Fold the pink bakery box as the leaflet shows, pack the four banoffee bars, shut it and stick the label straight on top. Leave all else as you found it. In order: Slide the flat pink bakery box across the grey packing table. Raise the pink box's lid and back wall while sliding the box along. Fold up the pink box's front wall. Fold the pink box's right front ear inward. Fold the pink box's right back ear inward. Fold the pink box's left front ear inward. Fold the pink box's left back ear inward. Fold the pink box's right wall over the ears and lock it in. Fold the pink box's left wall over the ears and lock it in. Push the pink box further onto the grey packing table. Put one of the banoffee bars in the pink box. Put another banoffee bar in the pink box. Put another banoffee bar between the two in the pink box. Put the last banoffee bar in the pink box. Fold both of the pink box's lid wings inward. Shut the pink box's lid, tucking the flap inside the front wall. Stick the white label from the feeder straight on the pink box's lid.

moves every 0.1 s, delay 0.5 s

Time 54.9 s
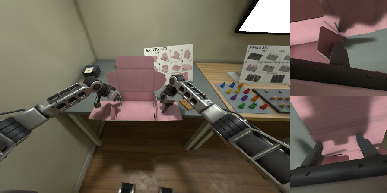C544 R527625354477597500500500400080e567573287 L457615363524588542413500550000e402570285

L481488485504514498500
L474490487504518498500
R497513499 L471495492503520498500
L470500498503520498500
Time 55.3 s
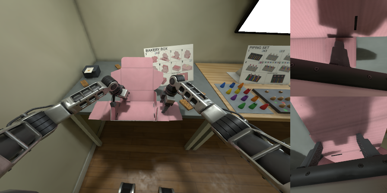C544 R527625354477597500499500400080e567573287 L464619367516590541407500537000e410572289

L470504499501522498500
L471505495499524500500
L478505492499522501500
L489503495500513501500
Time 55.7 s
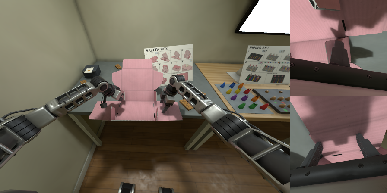C544 R527625354477597500499500400080e567573287 L455614362527587541417500555000e396568281

L497502500500504500500
hold
hold
hold
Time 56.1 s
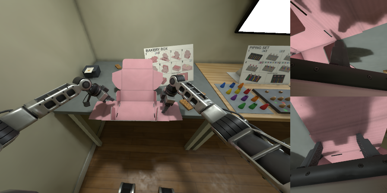C544 R527625354477597500499500400080e567573287 L442615359541586529442500581000e391564277

R499510498
R501508497
R501507498500502501500
R501507500500503500500
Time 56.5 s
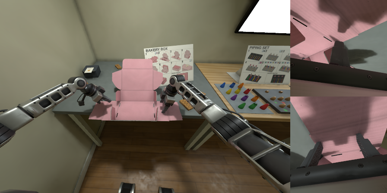C544 R527625354476597500499500400080e567573287 L441616359542586528445500583000e390564277

hold
hold
L498491499496510507530
L496480497492520513540
L497474498491524515500
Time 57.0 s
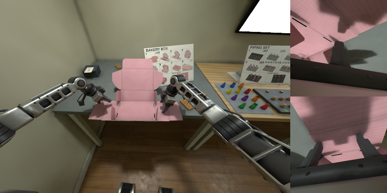C544 R527625353476597501498500400080e568573287 L441616359542586528445500583000e391564277

L499474500490524515540
L504473507488523515540
L512473512487522515540
L524479513486519516500
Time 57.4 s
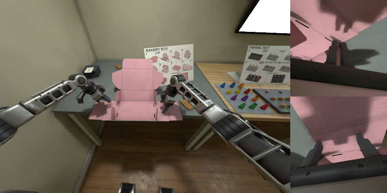C544 R527625354476597501498500400080e568573287 L440611358537591517458500591039e393561282

L531489511487514516500
L522509506492508511500
L509525500497503505500
L501521489
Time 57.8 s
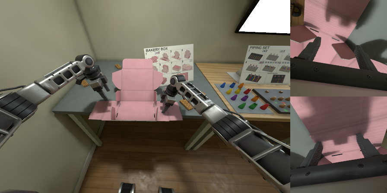C544 R527625353476597501498500400080e568573287 L442600360518598491490511599109e407552298

L500508478
L499502472
L499505470e472510486
L499508470e475508486
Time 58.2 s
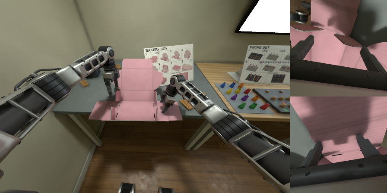C544 R527625354476597501498500400080e568573287 L451602362500597477501523597110e426548307

L500510472499499500500
L500511482502499500500
L500510493505500500500
L499509499506500500500
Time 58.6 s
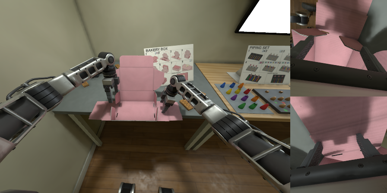C544 R527625354476597501498500400080e568573287 L451603350500598479501521598110e414553302

R501505499500501500460 L500509501506500500500
R502494498500501500460 L503509504506500500500
R505482495500502501460 L507510506506500500500
R514479491502512506460 L511511506505500500500
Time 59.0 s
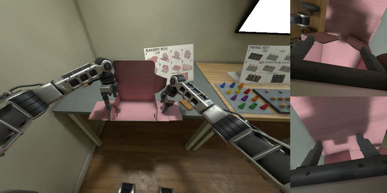C544 R527625354476597501498500400080e568573287 L451605345500599487501513599110e406556296

R525486484503523509461 L513512505505500500500
R531492481503528511500 L512513504
R530493482504529512500 L510513502502500501500
R530494482503529512500 L505512500
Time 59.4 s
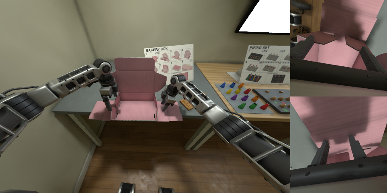C544 R528621352475597502497501400039e570574286 L452605346500600495501505600109e405556295

R530495482501529513500
R527498483496526515500
R523502484492523517500
R520504485489521519500
